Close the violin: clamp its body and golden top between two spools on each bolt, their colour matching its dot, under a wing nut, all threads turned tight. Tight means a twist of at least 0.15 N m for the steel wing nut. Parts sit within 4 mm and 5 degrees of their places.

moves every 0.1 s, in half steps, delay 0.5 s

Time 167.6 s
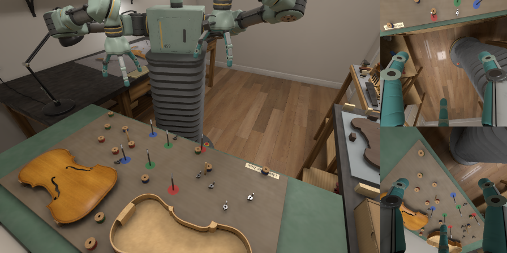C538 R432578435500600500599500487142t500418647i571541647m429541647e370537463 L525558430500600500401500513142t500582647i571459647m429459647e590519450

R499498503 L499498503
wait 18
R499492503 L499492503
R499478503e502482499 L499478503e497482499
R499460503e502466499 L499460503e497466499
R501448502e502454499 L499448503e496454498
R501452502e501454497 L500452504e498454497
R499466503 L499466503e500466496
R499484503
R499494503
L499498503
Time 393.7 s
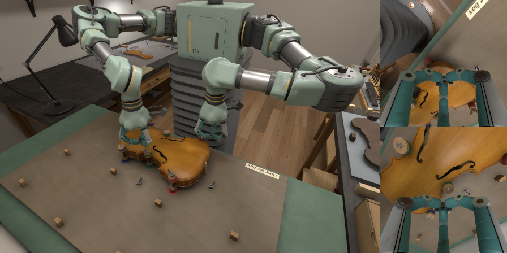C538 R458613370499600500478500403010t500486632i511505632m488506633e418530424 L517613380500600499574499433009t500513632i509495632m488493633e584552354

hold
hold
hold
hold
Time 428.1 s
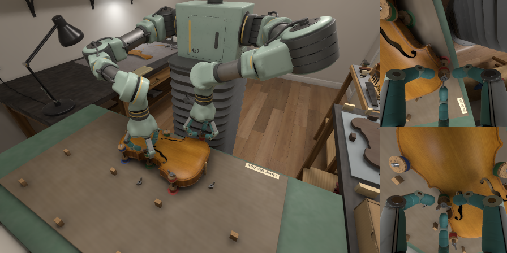C538 R461620369500600500599500510039t500473632i524514632m476514632e419556425 L511620390500600500521500598038t500527633i523486633m476486633e561528353

R502496503500342500500 L501498502499342498500
R499496503500340500500 L502498503499340498500
R499498503500340500500 L499498503498340501500
R499498503500340500500 L499498503498340501500
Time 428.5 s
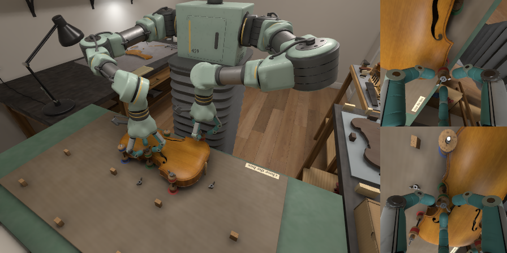C538 R461620369500600500557500582037t500473632i523513632m477514632e418551424 L511620390500600501439500580037t500527633i523486633m477486633e565537352

R499498503500340500500 L501498502498340501500
R499496503500340500500 L502498503500340500500
R499496503500340500500 L502498503500340500500
R501496502500340500500 L499498503500340500500
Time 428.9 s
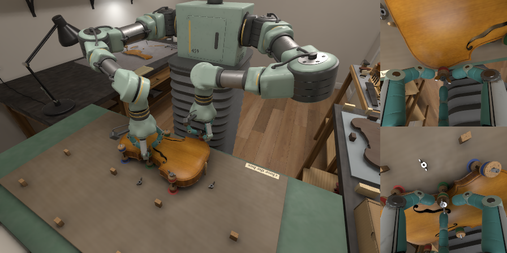C538 R461620369500600500476500597037t500473632i523513632m477513632e419545423 L511620390500600501400500507037t500527633i523486633m477486633e567544352

R502498503500340500500 L499498503499340498500
R499498503500340500500 L499498503499340498500
R499498503500338500500 L499498503500340500500
R499498503500338500500 L499498503500340500500
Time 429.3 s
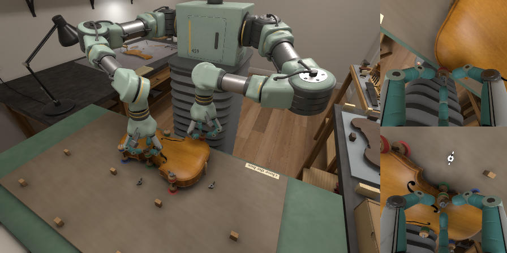C538 R461620369500600500411500545037t500473632i523513632m477513632e420540422 L511620390500600500430500428037t500527633i523486633m477486633e570554353

R499496503500346500500 L499498503500348500500
R500498504500388500500 L499498503500388500500
R499496503500434500500 L499498503500434500500
hold
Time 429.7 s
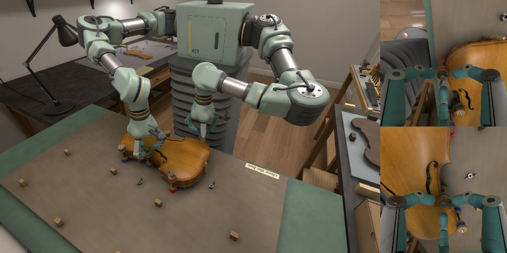C538 R461620369500600500408500461037t500473632i523513632m477513632e421536421 L511620390500600500509500400037t500527633i523486633m477486633e571563355

hold
hold
hold
R502502503500484500500 L502500503499480498500t500499500i500501500e499496498
